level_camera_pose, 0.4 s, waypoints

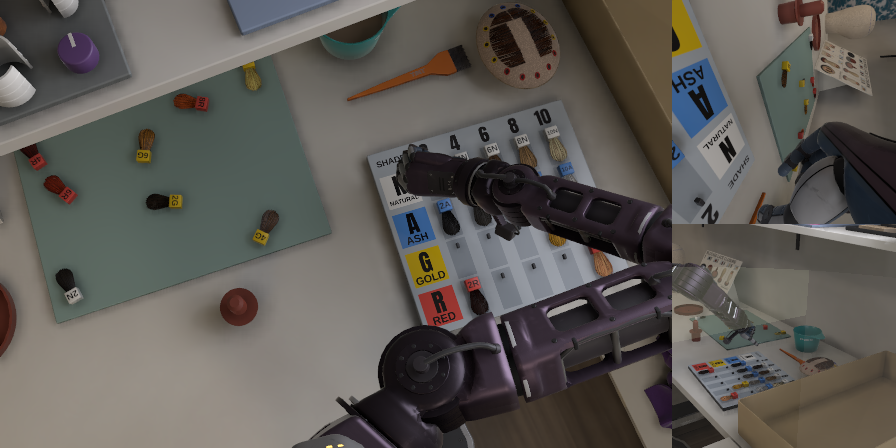R 121 1041 343, -11 74 67, -98 2 -18, 19, tips 13 17 104, 13 61 105, 6 37 62, -8 34 55, -18 33 50. Base. Camera 1130, 0 97 23, 100 0 0
R530760336489574567402502482019t500500500i500500500m500500500r500500500l500500500 B500500500

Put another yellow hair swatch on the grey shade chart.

R492760332492573568400498491019r500500499
